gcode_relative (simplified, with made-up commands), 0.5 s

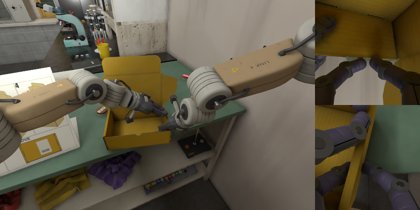R 495 -153 41, 57 7 -82, 13 -99 1, 6, tips 0 -25 145, 0 -2 146. L 547 -132 88, 27 -74 -62, 94 35 -1, 3, tips 0 11 146, 0 -9 144. Base. Head -12 38. Camera 115 -18 464, 77 -16 -62, -21 -98 0

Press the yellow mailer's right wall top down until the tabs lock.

T1 G91 G1 X2.0 Y-0.6 Z-1.3 A0.0 B0.0 C0.0 S0.0
T2 G91 G1 X0.4 Y3.4 Z23.3 A0.0 B0.0 C0.0 S76.9
T2 M100 (thumb) 0.0 33.6 0.1
T2 M100 (index) 0.0 -48.2 -2.6
